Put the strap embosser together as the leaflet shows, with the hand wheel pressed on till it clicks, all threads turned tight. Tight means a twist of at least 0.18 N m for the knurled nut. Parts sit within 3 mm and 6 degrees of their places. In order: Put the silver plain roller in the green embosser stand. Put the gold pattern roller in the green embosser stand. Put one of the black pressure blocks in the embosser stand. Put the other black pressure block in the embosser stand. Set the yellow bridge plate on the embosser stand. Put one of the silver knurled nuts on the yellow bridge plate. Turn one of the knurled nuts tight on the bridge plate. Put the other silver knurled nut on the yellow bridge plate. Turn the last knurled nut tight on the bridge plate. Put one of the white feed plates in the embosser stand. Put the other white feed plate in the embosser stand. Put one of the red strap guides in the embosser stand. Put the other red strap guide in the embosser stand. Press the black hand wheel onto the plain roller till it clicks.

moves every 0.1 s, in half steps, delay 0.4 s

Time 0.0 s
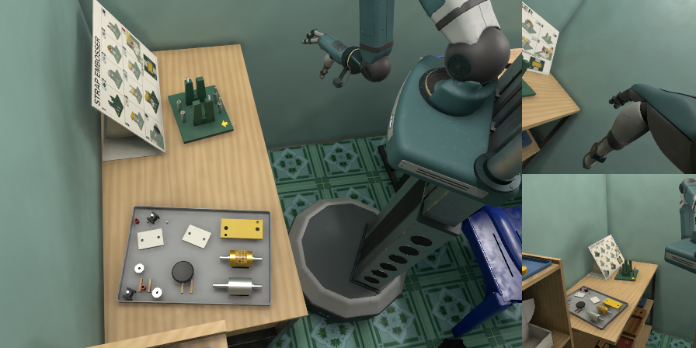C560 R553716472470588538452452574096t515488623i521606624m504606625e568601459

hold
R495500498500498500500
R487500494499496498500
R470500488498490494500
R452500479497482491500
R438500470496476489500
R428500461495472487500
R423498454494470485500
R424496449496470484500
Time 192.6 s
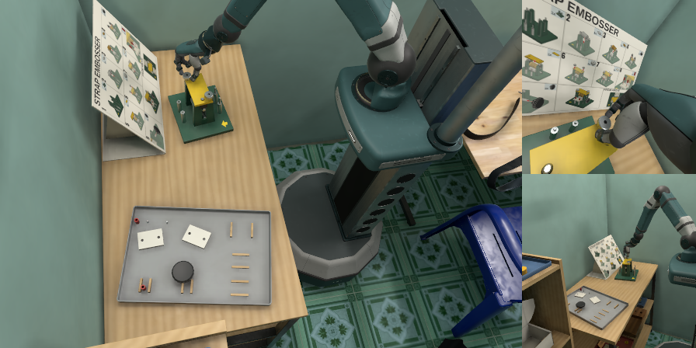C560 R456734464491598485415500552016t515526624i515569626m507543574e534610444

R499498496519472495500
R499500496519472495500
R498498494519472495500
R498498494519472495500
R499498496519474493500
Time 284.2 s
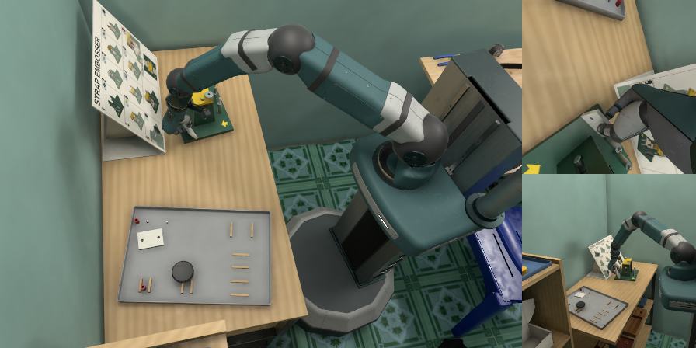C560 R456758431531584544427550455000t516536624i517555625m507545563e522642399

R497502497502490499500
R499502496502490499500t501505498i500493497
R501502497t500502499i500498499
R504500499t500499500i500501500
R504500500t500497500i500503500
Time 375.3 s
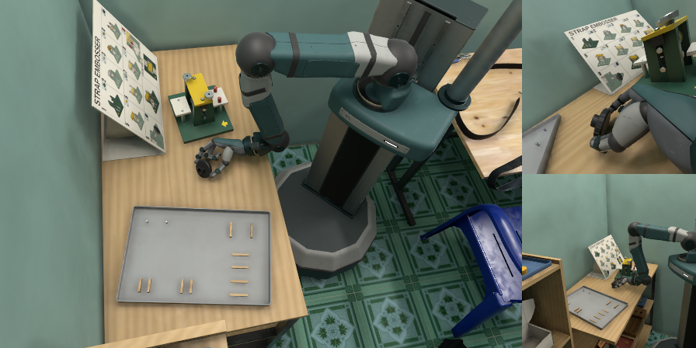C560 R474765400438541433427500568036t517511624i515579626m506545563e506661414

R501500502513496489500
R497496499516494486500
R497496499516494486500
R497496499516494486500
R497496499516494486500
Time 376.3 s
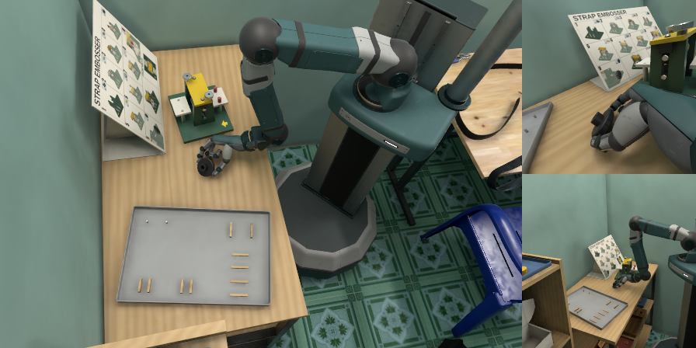C560 R475766402448559438424500565033t516512625i515577625m506545563e508651415

R498486501
R500480500
R500476500
R502474499
R500476500
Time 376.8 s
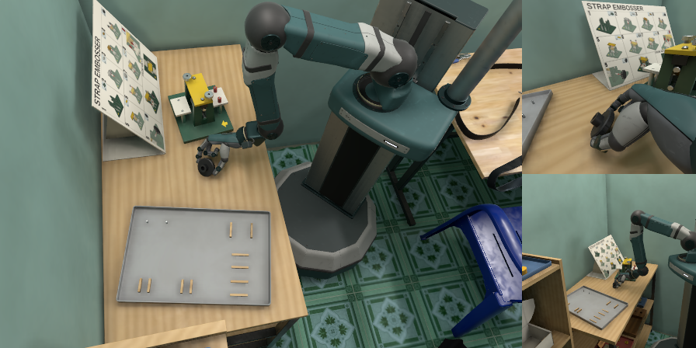C560 R475765402459571443419500559034t516512625i515578625m506545563e511643416

R500486500
hold
hold
hold
hold
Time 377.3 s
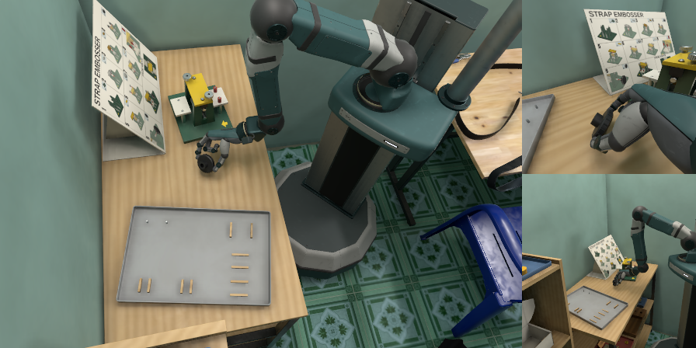C560 R475759402459571443419500559036t516511625i515579625m506545563e513636416

hold
R493486505504500499500t500514498i501487498
R485470512507500495500t500521497i502480497
R475446524512498491500i502480496
R463426533515498488500t501522497i502479496
R455412540519496487500
R454408543520496484500
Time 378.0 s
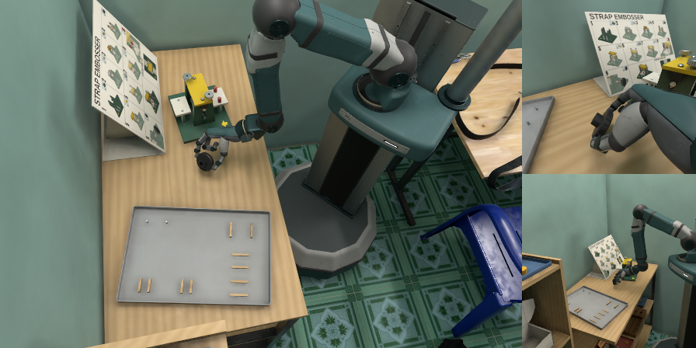C560 R474757403460573444419500559035t515511625i515578625m506545563e514635416

R453408545519494482500
R455416546519492482500
R461436551520490480500
R467458555520488478500
R472478557521486475500
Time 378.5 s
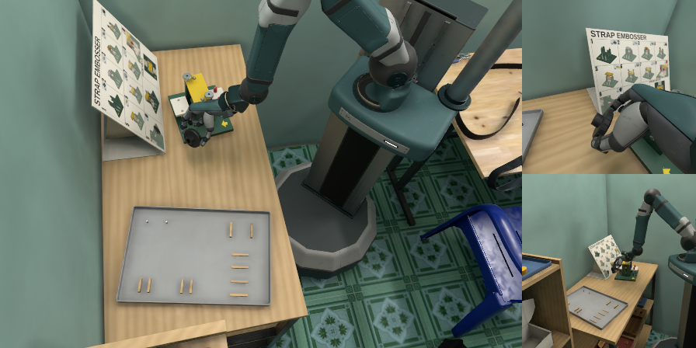C560 R464737412470584454417501556035t515512625i515578625m506545563e529613423

R477490560521484475500
R480498561518482474500
R478498561517480472500
R478498561516480473500
R478498561514478474500
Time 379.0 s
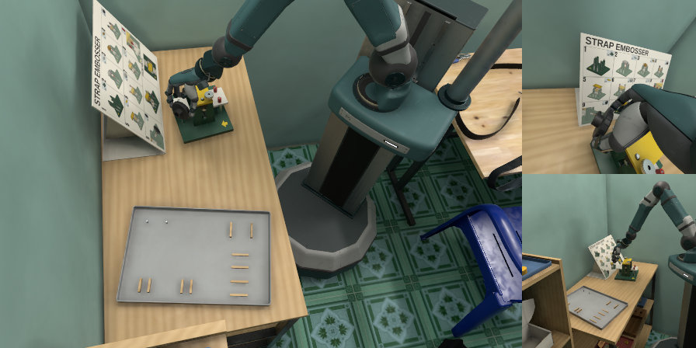C560 R456726426492595468413508548035t515512625i515578625m506545563e539603428

R481500563511478472500
R479498563509478473500
R478498561507476474500
R480500561505474475500
R480500561503474473500
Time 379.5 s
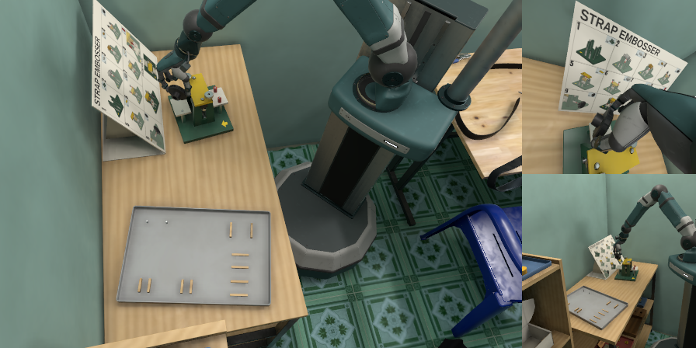C560 R451725442520597483409525533035t515512625i515578625m506545563e534608434

R480502561501474474500
R481504558499474475500
R485510557498474477500t503522497
R494530553496476478500
R505556549494478479500
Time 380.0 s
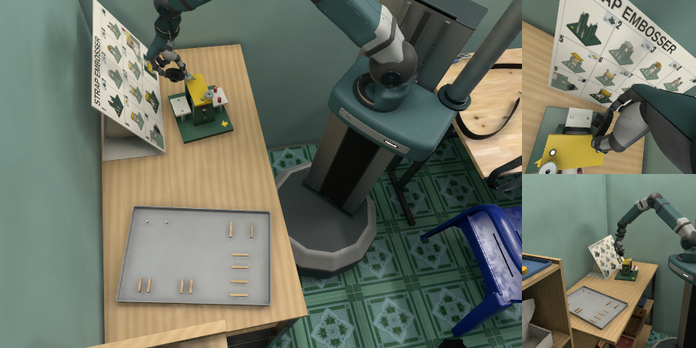C560 R447725458545589494412545514035t515512625i515578625m506545563e525619441

R514580544493478481500
R522594541494480483500
R526600535492482484500
R524596531493482486500
R521578516494484489500
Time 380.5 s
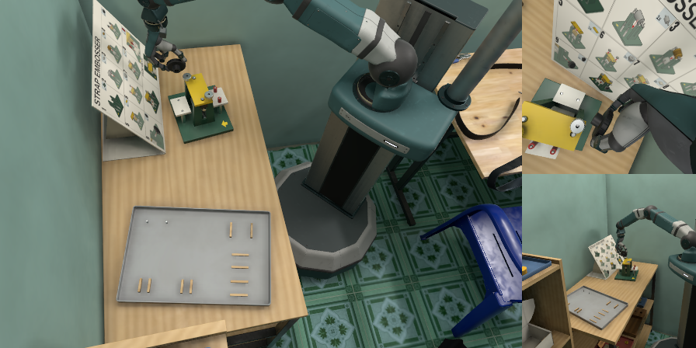C560 R446733473563578503422563494035t516512625i515578625m506545563e515639450

R519556499495488493500
R515528488499492496500
R510512486
hold
R501500497500500500500
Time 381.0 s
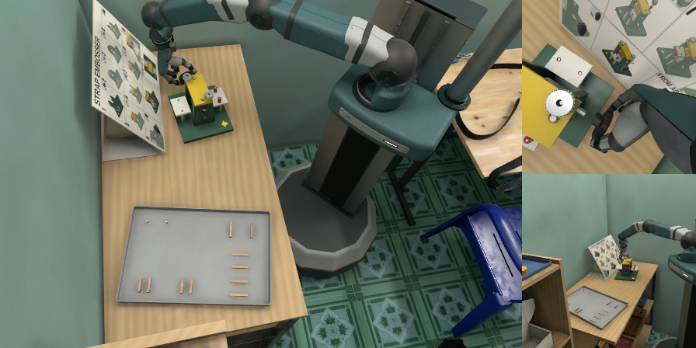C560 R452755480571570509433571478035t516512625i515578625m506545563e511664456

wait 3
Rt500522496
hold
hold
R502500495499500496500
R505502492498502494500
R506502487
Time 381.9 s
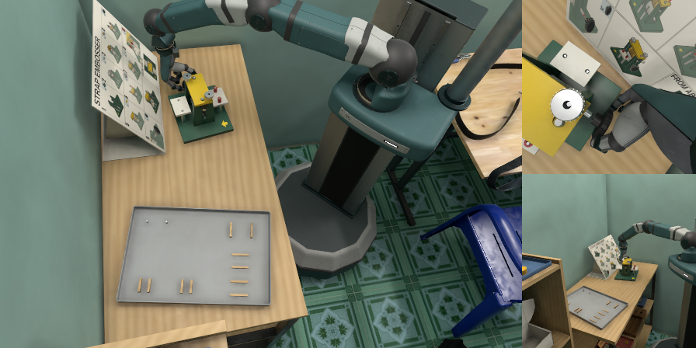C560 R454758478571569510434571475035t516512625i515578625m506545563e510664455

R505500485499500498500
R504498488500498500500
R503500490500498500500
R504500492
R502500495
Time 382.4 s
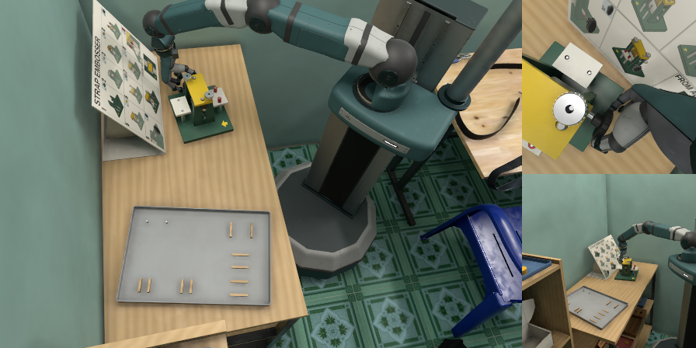C560 R455758477573567509436573476035t515512624i515578625m506545563e510665455

R502500495500498500500
R502500495
R502498495
R502498495
hold
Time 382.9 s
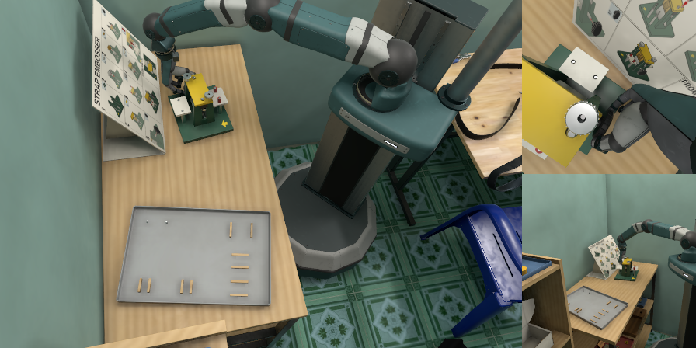C560 R456758474573567510437573475035t515512624i515578625m506545563e510663453

R502500495t503521497
hold
hold
hold
hold
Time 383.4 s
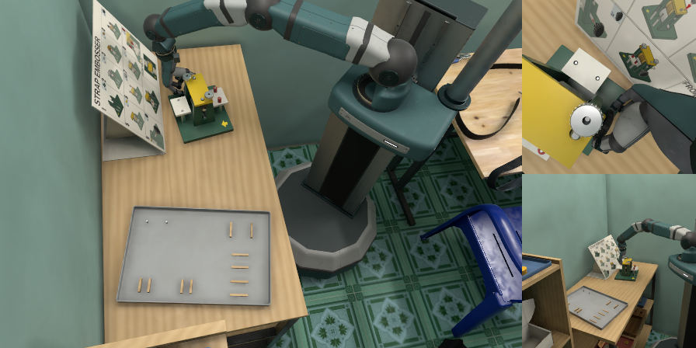C560 R456758473573567511437573474034t514512624i515578625m506545563e510662453

hold
hold
R500498500
R499498503
R498500507
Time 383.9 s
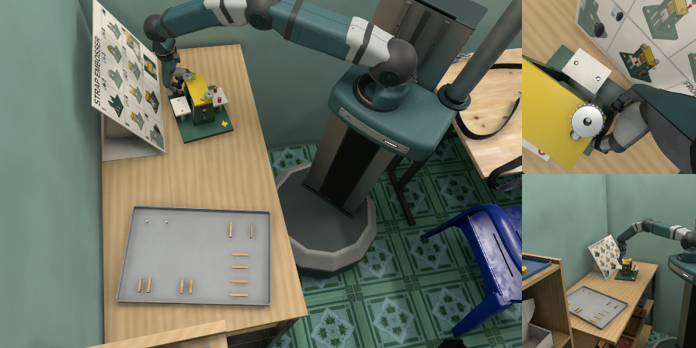C560 R456758473573567511437573474035t514512624i514578625m506545563e510661453

R496500508
hold
R498498505500502500500
R500498504
hold
R500500500
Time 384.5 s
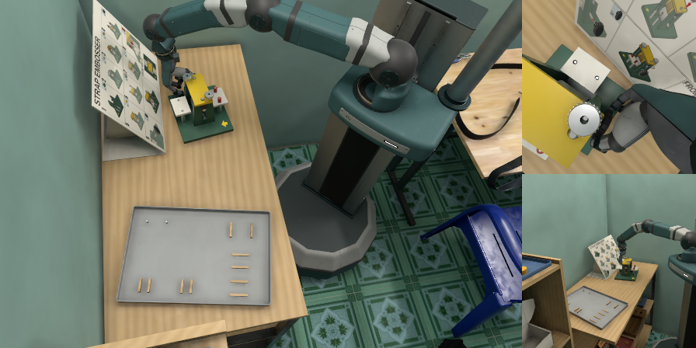C560 R456759474573567511437573474035t517512624i516578625m506545563e510663453

hold
hold
hold
R500500500
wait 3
R500500500
hold
hold
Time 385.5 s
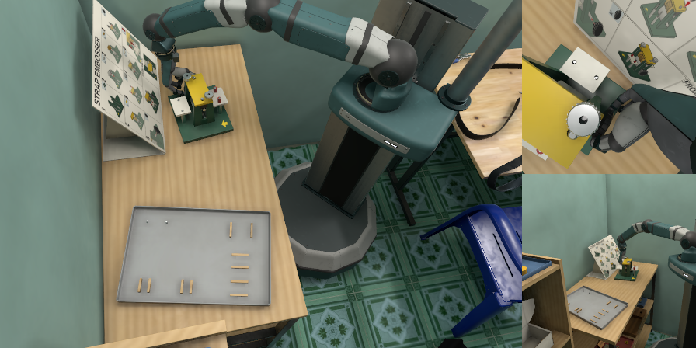C560 R456759474574567510437573475035t516512624i516578625m506545563e510663453

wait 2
Rt500512499i501488499
Rt500501500i500499500
Rt500498500i500502500
Rt500496500i500504500
Rt500496500i500506500m500499502
Rt499497500m500499506
Rt499500500
Rm500500506
Ri499503500m500500506
hold
Ri499504499
hold
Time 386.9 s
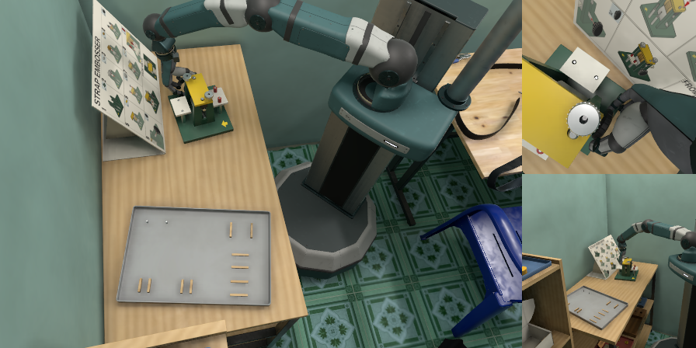C560 R456758474573567510437573475041t515507624i516583626m506544568e510663453

Ri500505499m500500501
hold
hold
hold
Ri499504501
Ri499505501
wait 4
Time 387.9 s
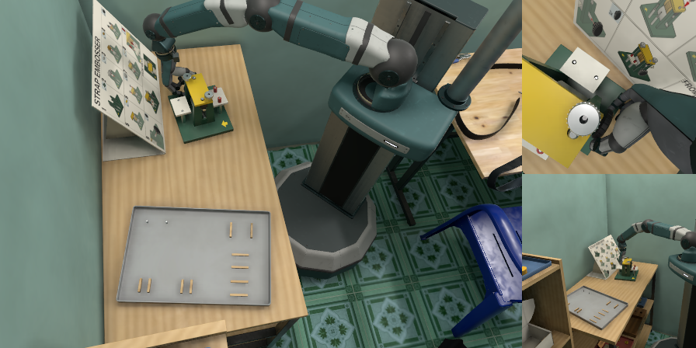C560 R456758474573567510437573475041t515508624i515584625m506544574e510663453

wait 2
Ri499506499
R499502503
R496500512501502502500
R491496522501504504500i499506499
R489490534503506509500
R489478538506506515500
R492454541508506523500i500499500
R497434539510506528500i501496501
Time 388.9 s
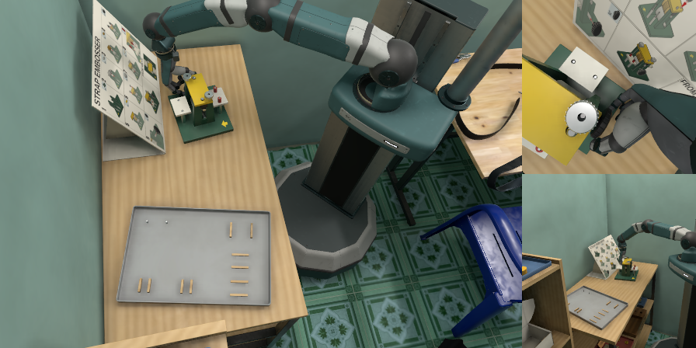C560 R455758475573568510436573475042t515508624i515586625m506544574e510663454

R504418535513506529500i501495501
R508420527512506526500
R508434521510504520500
R505456513507502512500
R502478506502502506500
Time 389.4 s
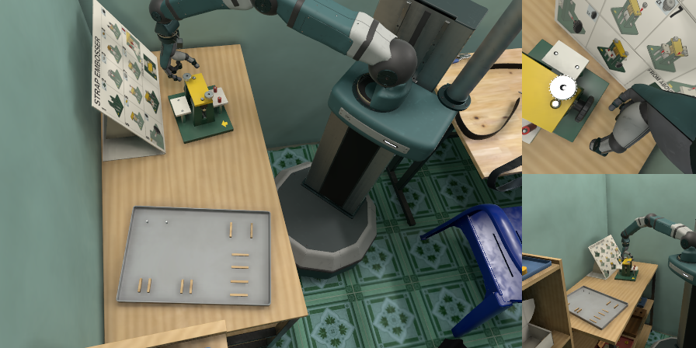C560 R453750485562577511424563483043t515508624i515589625m506544574e514650457

R501494502
R500500500500500500500
hold
hold
hold
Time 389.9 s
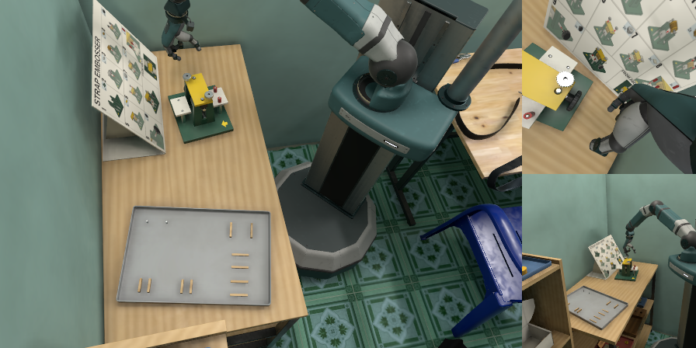C560 R454736489550586515415551490042t515508624i515586626m506544574e522632457

hold
hold
hold
hold
hold
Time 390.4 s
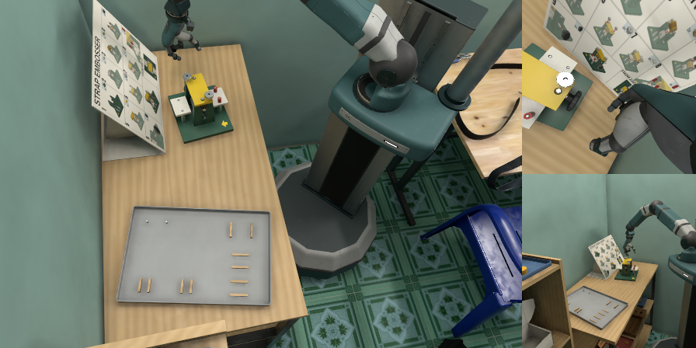C560 R454736489550586515415551490042t515508624i515586626m506544574e522632457

hold
hold
hold
hold
hold
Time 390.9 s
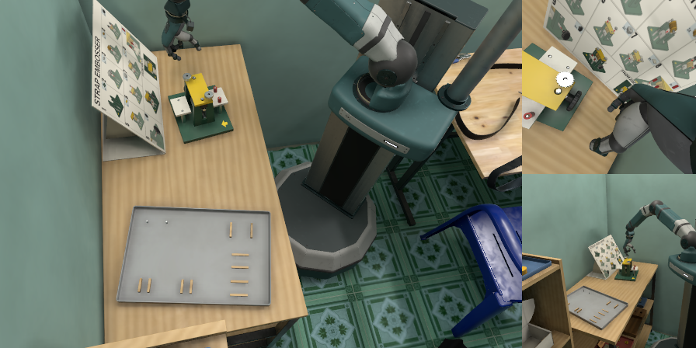C560 R454736489550586515415551490042t515508624i515586626m506544574e522632457

done
